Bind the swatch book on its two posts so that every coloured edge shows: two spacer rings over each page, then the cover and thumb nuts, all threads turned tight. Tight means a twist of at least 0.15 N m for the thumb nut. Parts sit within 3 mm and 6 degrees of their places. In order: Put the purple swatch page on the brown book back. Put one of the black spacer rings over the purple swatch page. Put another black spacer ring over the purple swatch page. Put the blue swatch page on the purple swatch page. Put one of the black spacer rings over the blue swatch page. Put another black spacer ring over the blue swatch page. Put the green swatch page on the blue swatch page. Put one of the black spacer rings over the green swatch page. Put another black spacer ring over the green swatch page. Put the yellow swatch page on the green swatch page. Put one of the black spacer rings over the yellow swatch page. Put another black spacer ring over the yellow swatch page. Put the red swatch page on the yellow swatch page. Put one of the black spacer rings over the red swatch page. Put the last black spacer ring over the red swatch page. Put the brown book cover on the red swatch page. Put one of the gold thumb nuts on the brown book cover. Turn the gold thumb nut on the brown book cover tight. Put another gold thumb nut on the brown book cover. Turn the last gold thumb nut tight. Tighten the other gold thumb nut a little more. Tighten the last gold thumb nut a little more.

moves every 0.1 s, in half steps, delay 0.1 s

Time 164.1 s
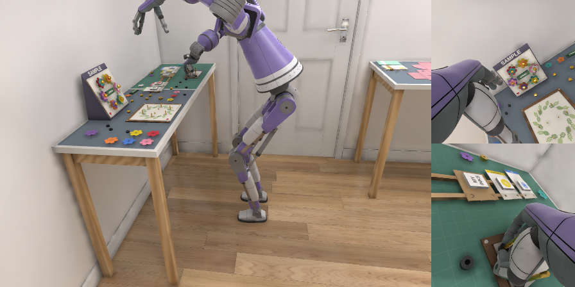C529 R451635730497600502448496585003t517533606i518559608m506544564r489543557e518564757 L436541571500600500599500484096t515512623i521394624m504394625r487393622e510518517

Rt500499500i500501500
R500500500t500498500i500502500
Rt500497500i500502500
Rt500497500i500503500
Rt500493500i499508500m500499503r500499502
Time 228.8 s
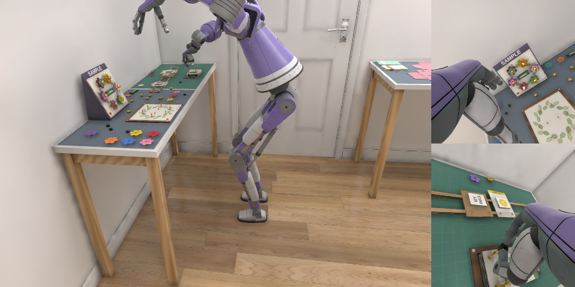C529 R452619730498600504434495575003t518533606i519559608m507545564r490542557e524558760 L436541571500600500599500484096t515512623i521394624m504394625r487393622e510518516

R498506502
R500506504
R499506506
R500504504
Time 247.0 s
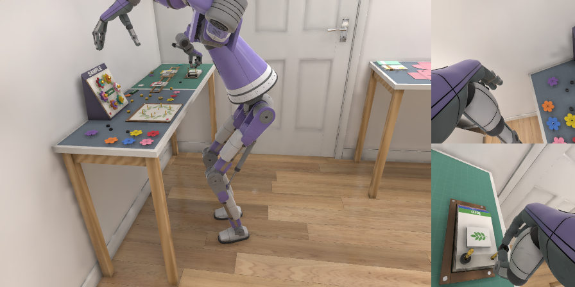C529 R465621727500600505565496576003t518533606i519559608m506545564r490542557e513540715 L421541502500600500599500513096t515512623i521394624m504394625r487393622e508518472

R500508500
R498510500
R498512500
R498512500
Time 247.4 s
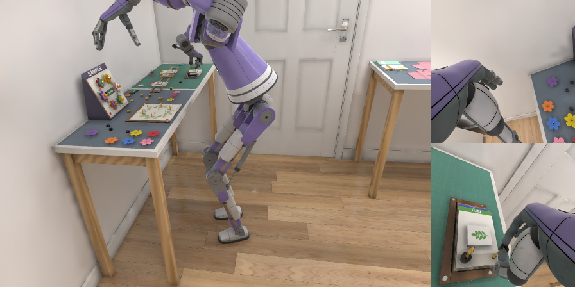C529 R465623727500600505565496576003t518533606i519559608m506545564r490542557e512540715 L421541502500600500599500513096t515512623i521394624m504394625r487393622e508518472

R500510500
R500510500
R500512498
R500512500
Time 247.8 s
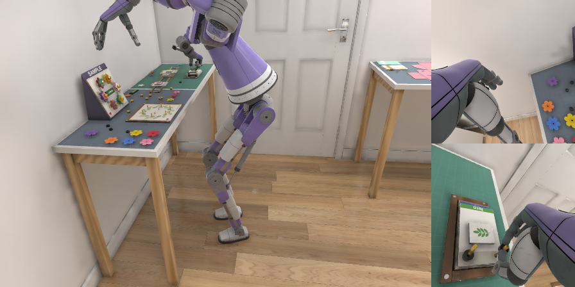C529 R465625727500600505565496576003t518533606i519559608m506545564r490542557e511541715 L421541502500600500599500513096t515512623i521394624m504394625r487393622e508518472

R500512500
R500512500
R500512500
R500512500
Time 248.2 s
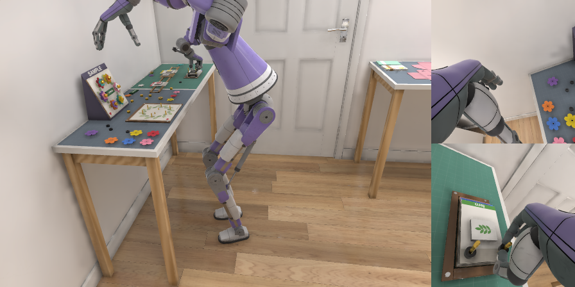C529 R465628727500600505565496576003t518533606i519559608m506545564r490542557e509541716 L421541502500600500599500513096t515512623i521394624m504394625r487393622e508518472

R500512500
R500510500
R500512500e502510500
R500510500e502508500
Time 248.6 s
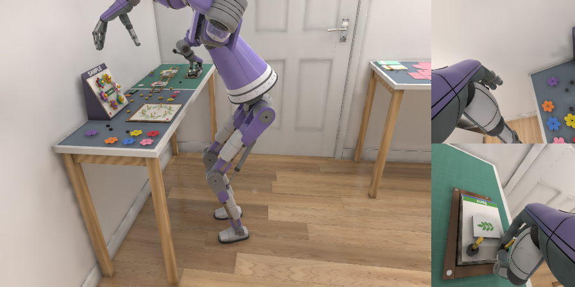C529 R465630727500600506565495576003t518533606i519559608m506545564r490542557e508542716 L421541502500600500599500513096t515512623i521394624m504394625r487393622e508518472

R500506500
R500500500
hold
hold
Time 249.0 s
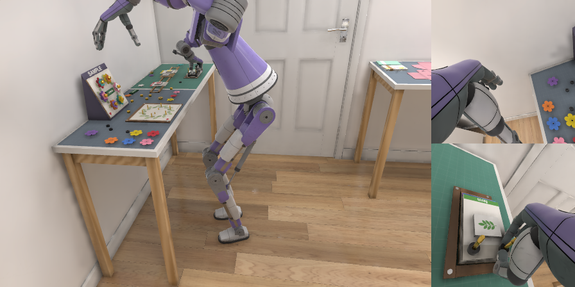C529 R465631727500600505565496576003t518533606i519559608m506545564r490542557e508543716 L421541502500600500599500513096t515512623i521394624m504394625r487393622e508518472

hold
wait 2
Rt500502499i500498499
R500500500t500501500i500499500
Rt500499500i500501500
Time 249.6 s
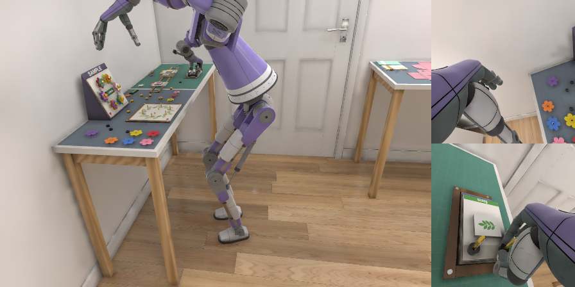C529 R465631727500600505565496576003t518533606i518559608m506545564r490542557e508543716 L421541502500600500599500513096t515512623i521394624m504394625r487393622e508518472

Rt500498500i500502500
Rt500497500i500502500
Rt500497500i500503500
Rt499491501i499509499m500499503r500499503
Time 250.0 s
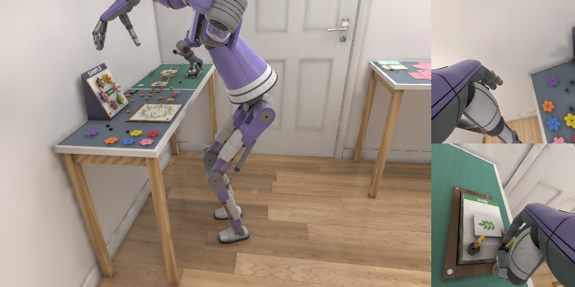C529 R465631727500600505565496576006t518531606i518561608m506545564r490542557e508543716 L421541502500600500599500513096t515512623i521394624m504394625r487393622e508518472

Rt498487500i498513499m500500506r500499505
Rt498486501i498514499m500500506r500499505
Rm500500506r500499506
Rt500497500m500499504
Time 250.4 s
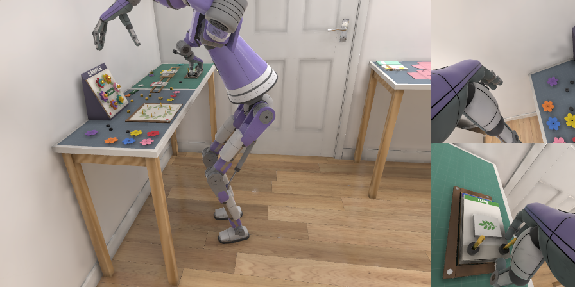C529 R465631727500600505565496576025t516519607i517574607m506544569r490541561e508543716 L421541502500600500599500513096t515512623i521394624m504394625r487393622e508518472

Rm500499503
Rm500500502r500500501
Rr500500501
R500488500
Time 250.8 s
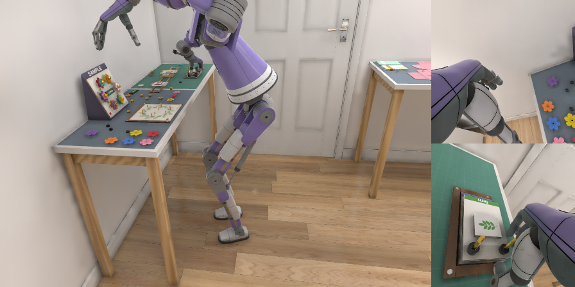C529 R465631727500600505565496576030t516516607i516578607m506543574r490540565e508543716 L421541502500600500599500513096t515512623i521394624m504394625r487393622e508518472

R500462500
R500440500500496500500
R498432502500486500500
R491440507498476500500
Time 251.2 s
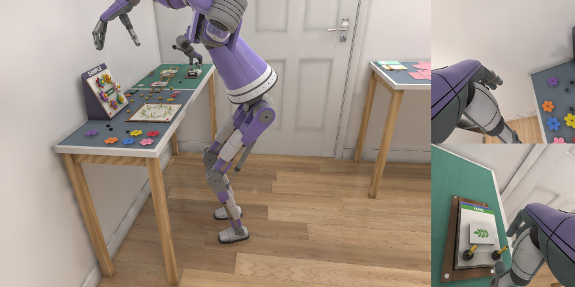C529 R464622727500600505563496577030t516516607i516578607m506544574r490540566e512541715 L421541502500600500599500513096t515512623i521394624m504394625r487393622e508518472

R483456512498468500500e527484487
R474472517500462498500e517488492
R468482523500458498500e511488495
R465488527500458500500
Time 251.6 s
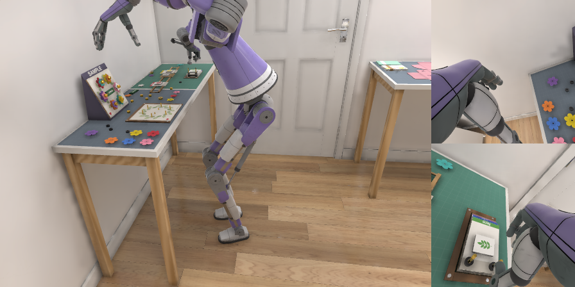C529 R460613730500600505543496590030t516516607i516578607m506544574r490540566e518537712 L421541502500600500599500513096t515512623i521394624m504394625r487393622e508518472

R465494527500460500500
R465496527500460500500
R463498524500462500500
R465500525500462500500
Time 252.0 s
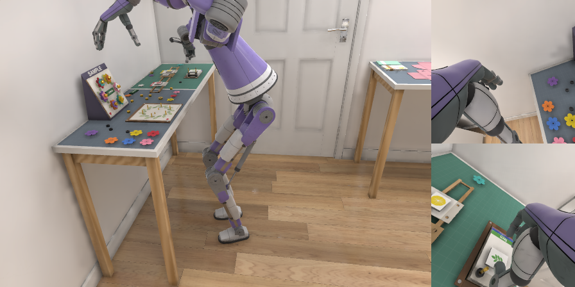C529 R453612735499600504514496599030t516516607i516578607m506544574r490540566e518534712 L421541502500600500599500513096t515512623i521394624m504394625r487393622e508518472

R463500524500460500500
R465500527500460500500e502498498
R465500527498460500500e502500498
R465500527498460500500 L500500500
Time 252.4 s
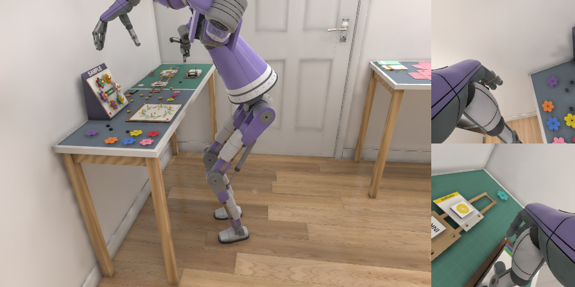C529 R445612741499600503485497599030t516516607i516578607m506544574r490540566e518533712 L421541502500600500599500513096t515512623i521394624m504394625r487393622e508518472

R465498525500462500500
R463498524500462500500
R463500524500460500500
R463500526500460500500
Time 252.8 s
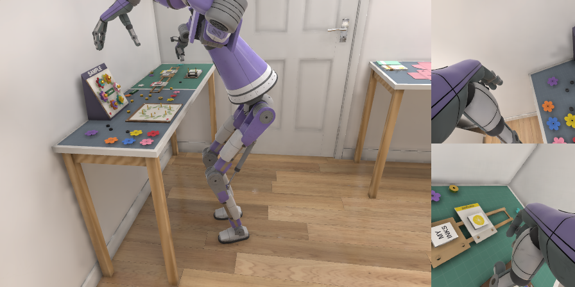C529 R439612745499600502462497592030t516516607i516578607m506544574r490540566e516531712 L421541502500600500599500513096t515512623i521394624m504394625r487393622e508518472

R465500527500460500500
R465500527500460500500
R465500525498462500500e471490509
R465502525498460500500
